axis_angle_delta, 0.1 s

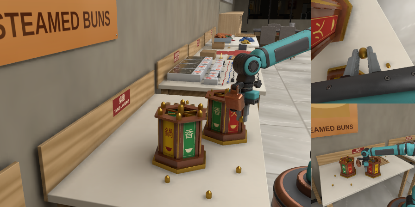R 478 355 147, 0 1 -100, -93 37 0, 18. Camera 417 1602 580, 32 -90 -29, -94 -33 0

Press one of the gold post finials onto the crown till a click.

position: 1.8 -1.4 7.0; rotation: -0.83 0.54 -0.09 0.2; gripper: 0.0
